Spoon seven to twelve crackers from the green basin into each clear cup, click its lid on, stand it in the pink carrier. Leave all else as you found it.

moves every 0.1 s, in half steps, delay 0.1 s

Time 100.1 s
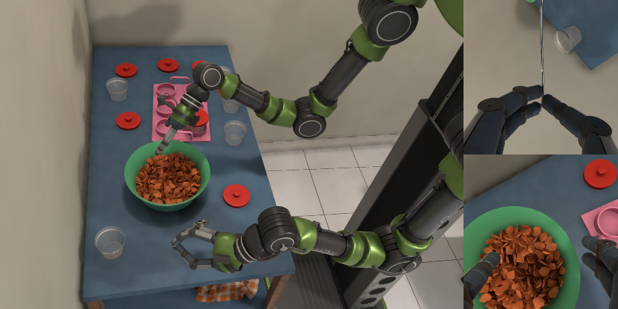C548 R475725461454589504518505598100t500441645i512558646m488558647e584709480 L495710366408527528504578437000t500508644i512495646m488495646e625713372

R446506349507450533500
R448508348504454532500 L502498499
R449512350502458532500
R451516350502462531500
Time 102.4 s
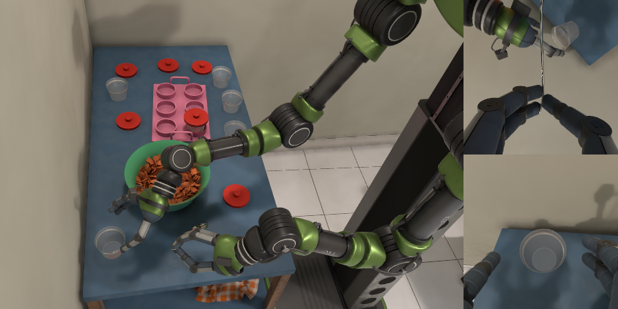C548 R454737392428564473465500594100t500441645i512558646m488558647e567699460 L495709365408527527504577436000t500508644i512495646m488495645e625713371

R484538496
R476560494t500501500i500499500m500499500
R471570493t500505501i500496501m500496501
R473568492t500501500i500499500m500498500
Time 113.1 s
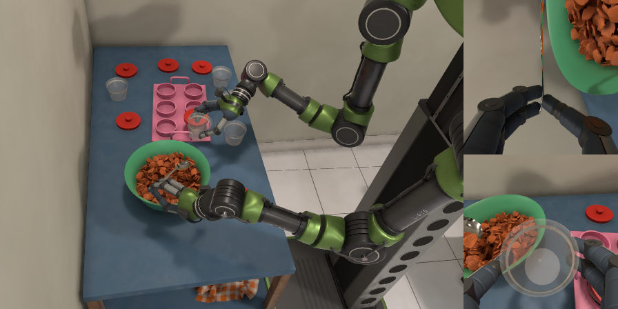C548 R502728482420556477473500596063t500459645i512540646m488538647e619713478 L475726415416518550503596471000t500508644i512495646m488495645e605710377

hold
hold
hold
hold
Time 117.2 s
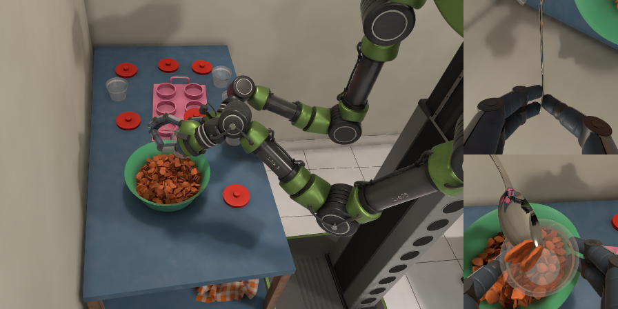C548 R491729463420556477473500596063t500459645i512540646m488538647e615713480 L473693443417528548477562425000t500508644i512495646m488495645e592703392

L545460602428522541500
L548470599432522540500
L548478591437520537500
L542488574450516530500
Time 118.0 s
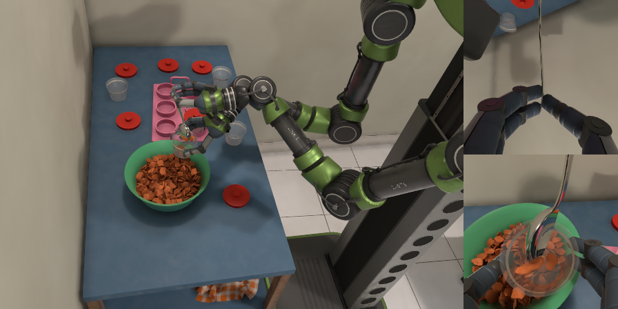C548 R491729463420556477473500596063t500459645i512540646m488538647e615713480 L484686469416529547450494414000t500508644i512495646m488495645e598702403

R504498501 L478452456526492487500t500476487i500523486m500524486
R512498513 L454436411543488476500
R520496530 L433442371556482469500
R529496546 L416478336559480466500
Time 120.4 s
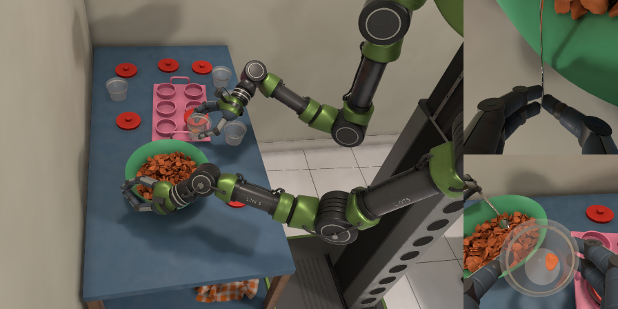C548 R501728482420556477473500596063t500459645i512540646m488538647e619713478 L455734420409523534495576435000t500508644i512495645m488494646e589703386

L509506494532492488500
L508502481536492487500
L506502476540492486500
L507504471544490485500
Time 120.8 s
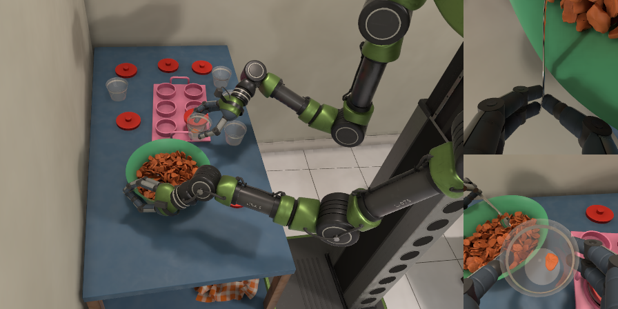C548 R501728482420556477473500596063t500459645i512540646m488538647e619713478 L457736419409523534503586450000t500509644i512495645m488494646e590703385

L509502473544492485500
L519488478534496487500
L531468486521502493500
L542452493508508498500
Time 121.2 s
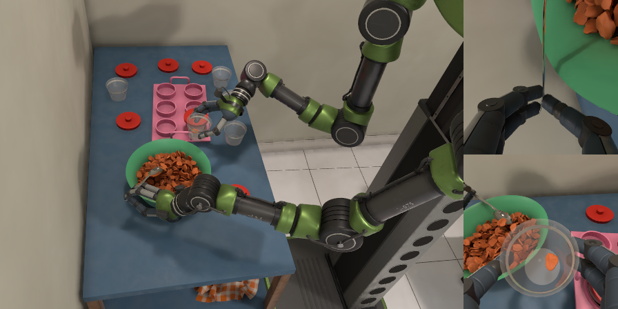C548 R501728482420556477473500596063t500459645i512540646m488538647e619713478 L458736415409522535512595471000t500509644i512495645m488494646e591704382

L551448497501512502500
L558456499497518505500
L562468498500520506500
L558478499500520506500
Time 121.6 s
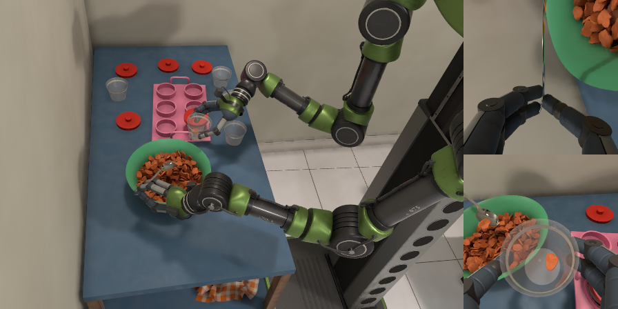C548 R501728482420556477473500596063t500459645i512540646m488538647e619713478 L467728415412521542509595471000t500509644i512495645m488494646e598707379

L549488500502516506500
L533492502501512504500
hold
L506496500501502502500
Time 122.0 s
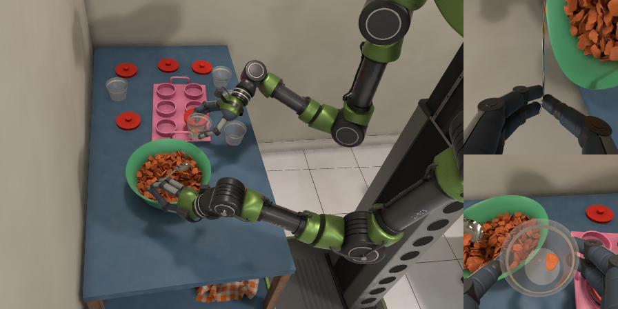C548 R501728482420556477473500596063t500459645i512540646m488538647e619713478 L475726416415519550504596471000t500509644i512495645m488494646e605710377

hold
hold
hold
L499480511487500505500
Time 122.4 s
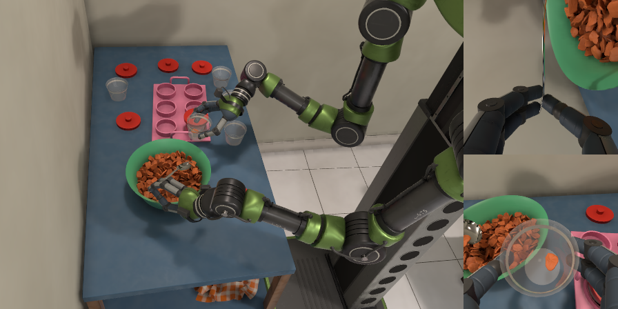C548 R501728482420556477473500596063t500459645i512540646m488538647e619713478 L475726416415518550503596471000t500509644i512495645m488494646e606710377

L494458526472500511500
L493428553452500521500
L493410576437500529500i500522487m500525485
L497398600424500534500
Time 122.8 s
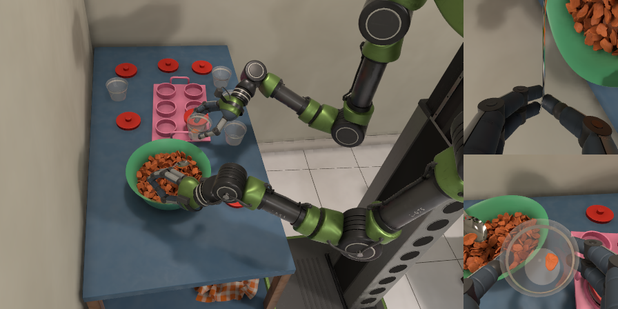C548 R501728482420556477473500596063t500459645i512540646m488538647e619713478 L473719421414521547496589454000t500509644i512495645m488494646e604709379

L501400615419500538500
L507412628417500538500
L512436633419500538500
L517482622430502533500
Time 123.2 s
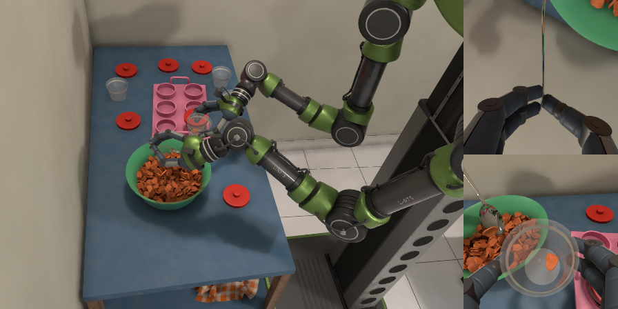C548 R501728482420556477473500596063t500459645i512540646m488538647e619713478 L473704440410523537481556419000t500509644i512495645m488494646e598706390

L522528600444504525500
L518562561465506515500
L509570527482504509500
L502574499493502504500
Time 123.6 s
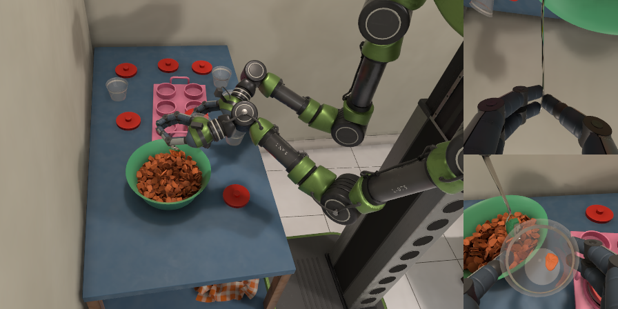C548 R501728482420556477473500596063t500459645i512540646m488538647e619713478 L475708456408521532474525407000t500508644i512495645m488494646e597703400

L498570484
L489560459504500499500
L480546433507498496500
L467530397513496495500
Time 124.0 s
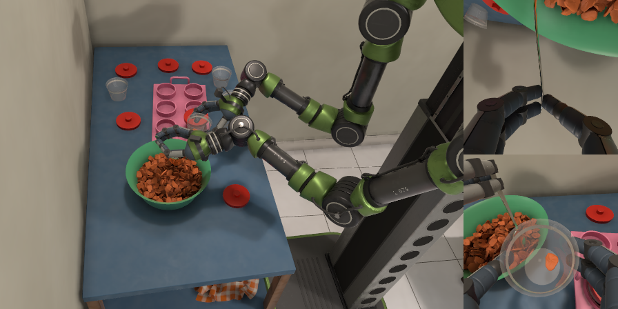C548 R501728482420556477473500596063t500459645i512540646m488538647e619713478 L474719453408521532473524407000t500509644i512494646m488496645e598704398

L459514374519496493500t500476486m500522486
L459490368529494491500i500526486m500521487
L463472375536492487500
L472460385542490487500
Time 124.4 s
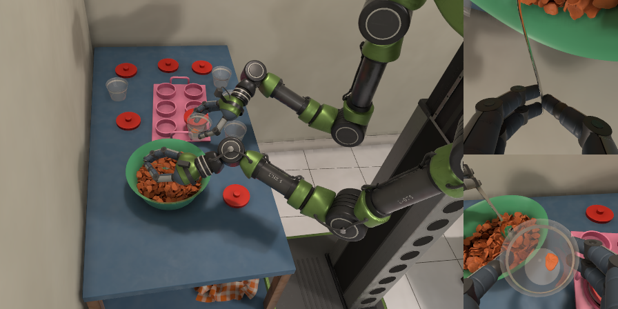C548 R501728482420556477473500596063t500459645i512540646m488538647e619713478 L468721433408521532477537410000t500509644i512493646m488497645e599706390

L488462391545484488500
L537482397545470499500
L593504404544452509500
L645528415544436519500
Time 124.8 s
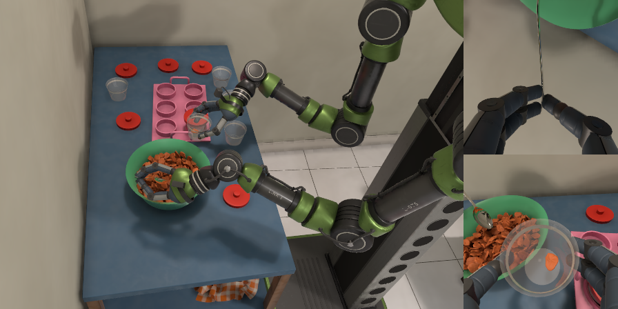C548 R501728482420556477473500596063t500459645i512540646m488538647e619713478 L468716415405518527489560421000t500509644i512495646m488495645e600708384

L667538428541430524500
L656544449535436524500
L626544469526448520500
L576542499514466513500i500522487m500523486
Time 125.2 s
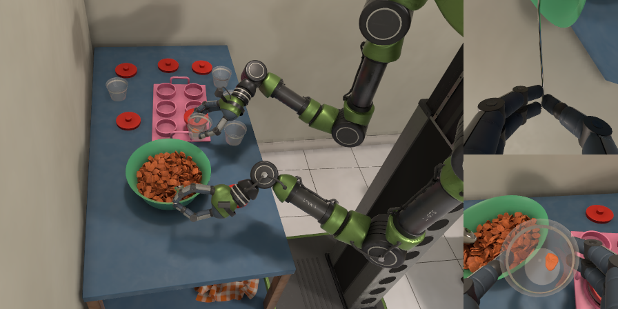C548 R502728482420556477473500596063t500459645i512540646m488538647e619713478 L494723403400504492508577436000t500509644i512495646m488495645e621713377

L533538524502482506500
L506534546492494502500
L494530555489498499500
L494528555496500499500
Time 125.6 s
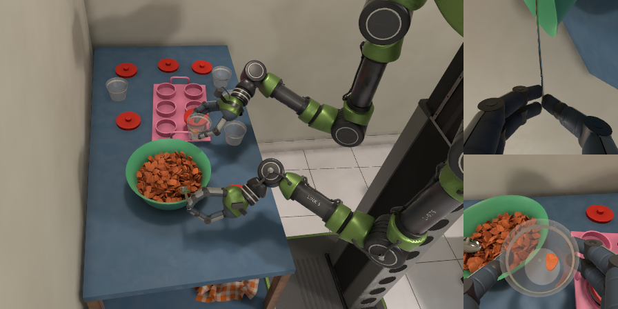C548 R501728482420556477473500596063t500459645i512540646m488538647e619713478 L500729407402500481512578438000t500509644i512495646m488495645e623713377

L493530551504500499500
L495532545513502501500
L496530538517502502500
L497524528521502503500
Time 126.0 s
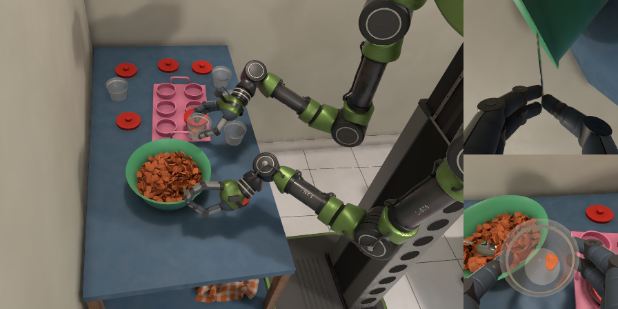C548 R501728482420556477473500596063t500459645i512540646m488538647e619713478 L498734415402500481512579440000t500509644i512494646m488495645e618712382

L498514515526500504500
L501508504530500505500
L502502493535500507500
L505500486539500506500
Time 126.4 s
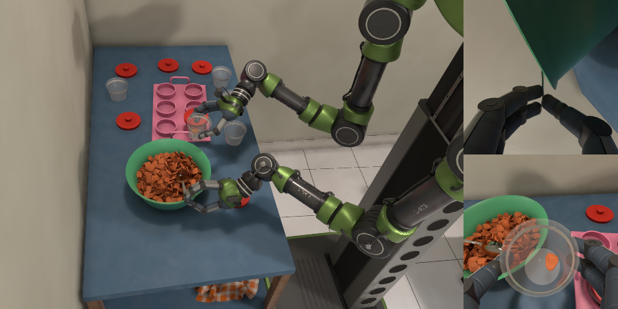C548 R501728482420556477473500596063t500459645i512540646m488538647e619713478 L498737418402501481510588453000t500509644i512495646m488495645e617712383

L505500480541502508500
L503496481541504508500
L495488481537508507500
L475464482525524502500
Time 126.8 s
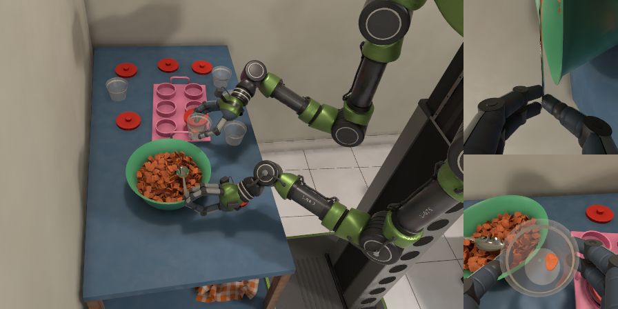C548 R501728482420556477473500596063t500459645i512540646m488538647e619713478 L498737415402500482505597474000t500509644i512495646m488495645e621713379

L454440483510542497500
L437438488498558492500
L426448494493566487500
L422466504492568484500
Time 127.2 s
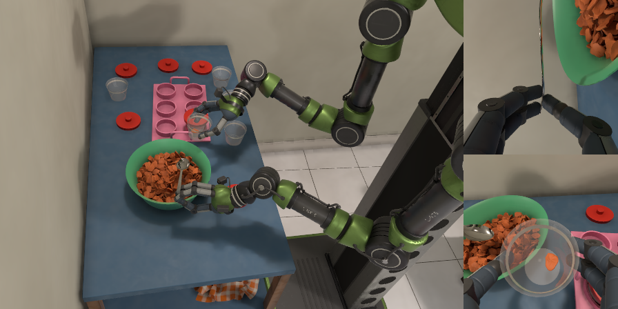C548 R501728482420556477473500596063t500459645i512540646m488538647e619713478 L490729413400504506502598480000t500509644i512495646m488495645e623713376

L424476511491566482500
L438486516494558483500
L455492518495546487500
L476496512497528490500
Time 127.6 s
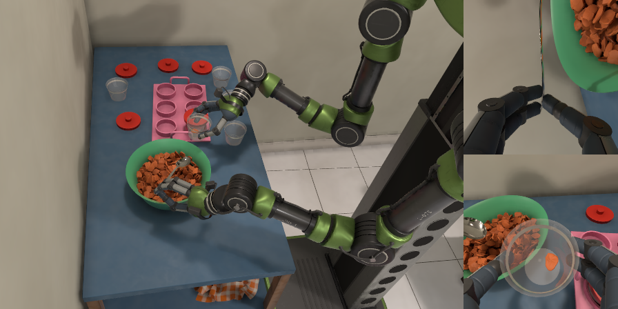C548 R501728482420556477473500596063t500459645i512540646m488538647e619713478 L477726416410514541504597474000t500509644i512495646m488495645e612711377

hold
L501498502499504498500
hold
hold
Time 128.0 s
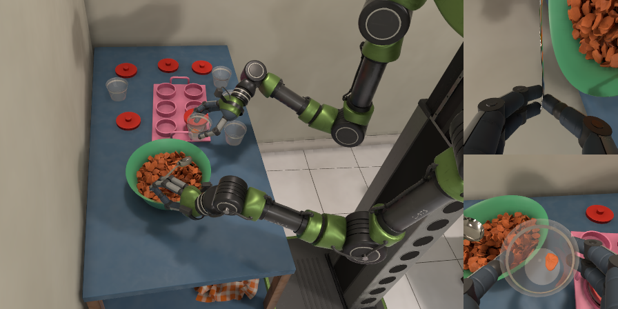C548 R501728482420556477473500596063t500459645i512540646m488538647e619713478 L475726417414518548505596473000t500509644i512495646m488495645e606710377

hold
L502498499
L499494498498500501500
L488480487486498504500
L475460474471496508500
L454436458450492513500
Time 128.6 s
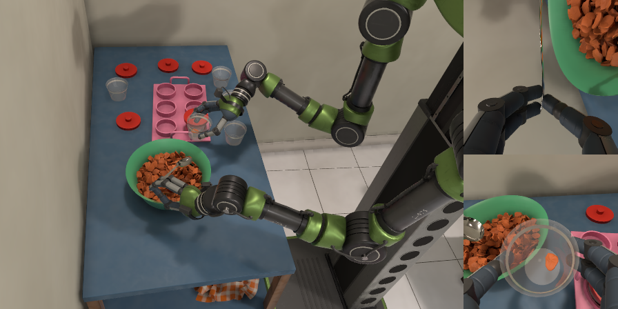C548 R501728482420556477473500596063t500459645i512540646m488538647e619713478 L475725417414518548504596471000t500509644i512495646m488495645e606710377

L440418452434490517500
L432414452424488518500
L435430455426486517500
L449494453457484509500
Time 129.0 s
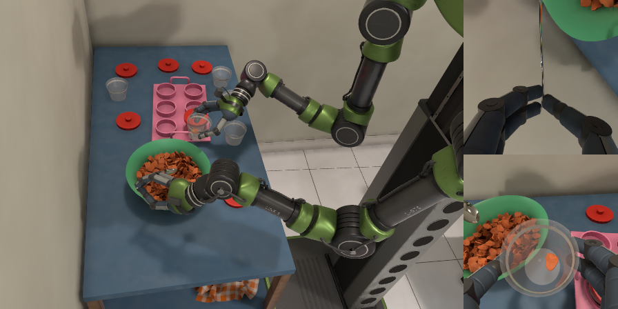C548 R501728482420556477473500596063t500459645i512540646m488538647e619713478 L466714409410525537499581441000t500509644i512495646m488495645e597707380

L467560451492484500500
L485590467
L498582492506494498500
L507556525496500501500
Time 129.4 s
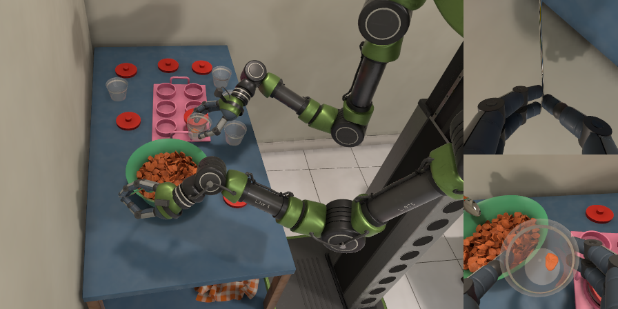C548 R501728482420556477473500596063t500459645i512540646m488538647e619713478 L458719401407528525503570429000t500509644i512495646m488495645e593705381

L510540547490502503500
L513532557490502503500
L515530558492502502500
L517530551500500500500
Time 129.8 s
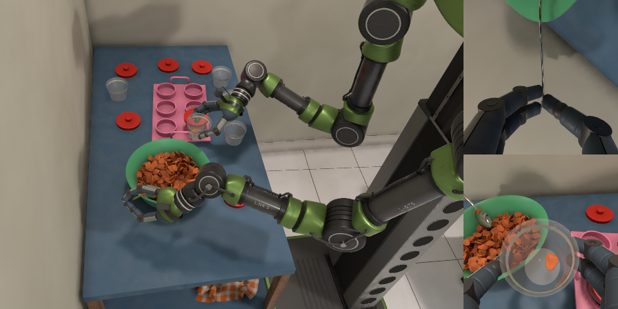C548 R501728482420556477473500596063t500459645i512540646m488538647e619713478 L459727407407528524502568426000t500509644i512495646m488495645e593705383

L518530547508498498500
L519530541514496496500
L517528535519496495500
L516522521525494493500
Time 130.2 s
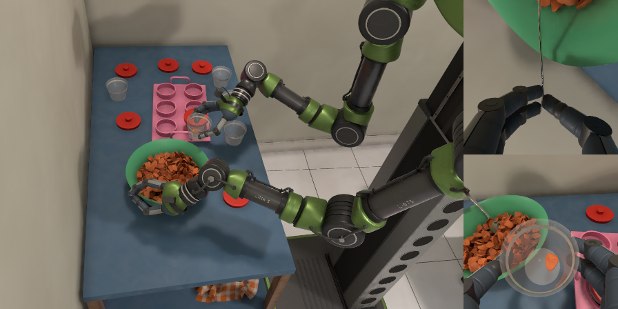C548 R501728482420556477473500596063t500459645i512540646m488538647e619713478 L461732416407528524503569428000t500509644i512495646m488495645e594705385

L515518509531492492500
L515512494535490491500
L512508484537488490500
L513504478541488489500
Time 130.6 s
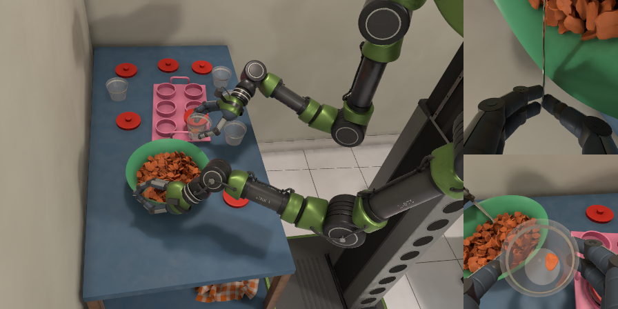C548 R501728482420556477473500596063t500459645i512540646m488538647e619713478 L464736418407528524509580440000t500509644i512496645m488494646e595706385

L512500474543488489500
L514494476541490489500
L518488481537494490500
L520468491525502493500
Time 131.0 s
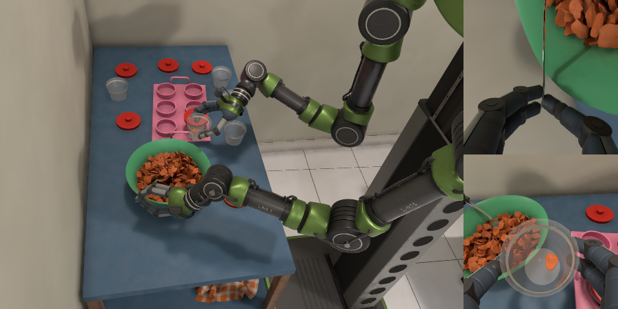C548 R501728482420556477473500596063t500459645i512540646m488538647e619713478 L466737414407528524517591461000t500509644i512496645m488494646e597707382

L527452501514510498500
L534448510505522505500
L539454515503530512500
L537466515502534516500
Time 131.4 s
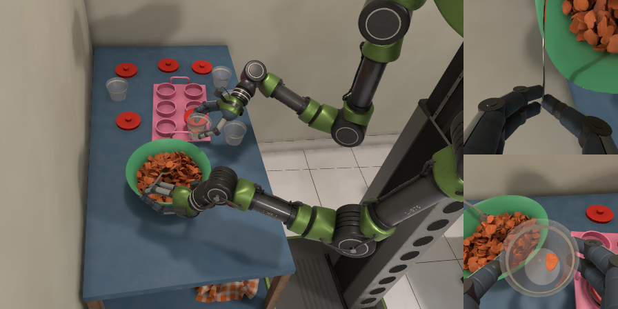C548 R501728482420556477473500596063t500459645i512540646m488538647e619713478 L470731414409527531518594471000t500509644i512496645m488494646e601708380

L532478512503532518500
L522488507503522512500
hold
hold
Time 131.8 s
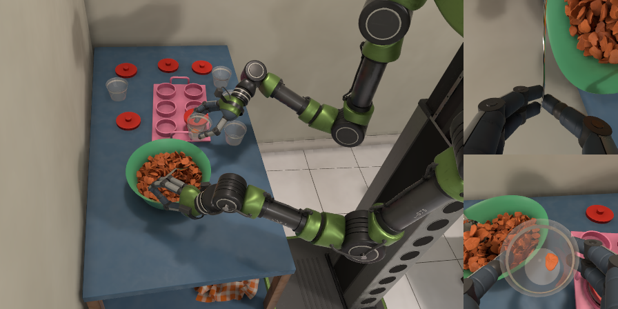C548 R501728482420556477473500596063t500459645i512540646m488538647e619713478 L475726417414519547504595470000t500509644i512496645m488494646e606710378

hold
hold
hold
hold
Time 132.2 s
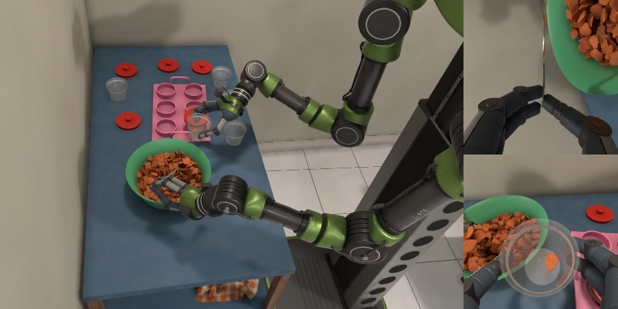C548 R501728482420556477473500596063t500459645i512540646m488538647e619713478 L475726417415518549503595470000t500509644i512496645m488494646e606710377

L494480500
R501498496 L484458500501498496500
R491500480 L469428500500498492500
R479500458 L461410502499496488500
